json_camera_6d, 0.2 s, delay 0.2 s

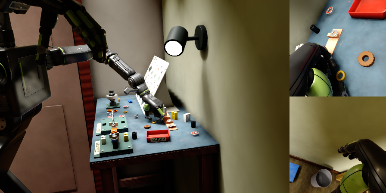R -137 -74 478, 7 96 26, 100 -5 -8, 96, tips 15 -12 123, 21 106 124, 4 106 125, -13 107 122, -28 104 102. L 48 123 1266, 7 96 26, -82 -9 57, 16, tips 17 -25 106, 17 -69 107, 6 -44 74, -10 -40 66, -22 -39 59. Base. Camera 459, -8 -96 -26
{"right": {"position": [-0.137, -0.074, 0.478], "rotation": [0.063, -0.264, 0.962, 0.996, -0.048, -0.078], "gripper": 0.096, "thumb": [0.015, -0.012, 0.123], "index": [0.021, 0.106, 0.124], "middle": [0.004, 0.106, 0.125], "ring": [-0.013, 0.107, 0.122], "little": [-0.028, 0.104, 0.102]}, "left": {"position": [0.048, 0.123, 1.266], "rotation": [-0.568, 0.256, -0.782, -0.820, -0.091, 0.565], "gripper": 0.016, "thumb": [0.017, -0.025, 0.106], "index": [0.017, -0.069, 0.107], "middle": [0.006, -0.044, 0.074], "ring": [-0.010, -0.040, 0.066], "little": [-0.022, -0.039, 0.059]}, "base": [0.000, 0.000, 0.000]}

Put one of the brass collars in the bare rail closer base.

{"right": {"position": [-0.137, -0.074, 0.478], "rotation": [0.063, -0.265, 0.962, 0.996, -0.048, -0.078], "gripper": 0.096, "thumb": [0.015, -0.012, 0.123], "index": [0.021, 0.106, 0.124], "middle": [0.004, 0.106, 0.125], "ring": [-0.013, 0.107, 0.122], "little": [-0.028, 0.104, 0.102]}, "left": {"position": [0.048, 0.131, 1.268], "rotation": [-0.567, 0.256, -0.782, -0.820, -0.091, 0.565], "gripper": 0.017, "thumb": [0.017, -0.025, 0.106], "index": [0.017, -0.069, 0.108], "middle": [0.006, -0.044, 0.074], "ring": [-0.011, -0.040, 0.066], "little": [-0.021, -0.038, 0.059]}, "base": [0.000, 0.000, 0.000]}
